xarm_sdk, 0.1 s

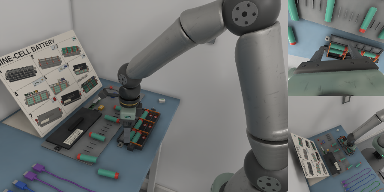R 463 -83 848, 0 0 -100, 36 -93 0, 81. Camera 229 459 1379, 27 -80 -54, -93 -37 8
arm.set_servo_cartesian([462.7, -83.2, 847.6, 180.0, 0.1, 21.0])
arm.set_gripper_position(625)

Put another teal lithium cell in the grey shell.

arm.set_servo_cartesian([492.2, -69.6, 850.6, 180.0, 0.1, 42.0])
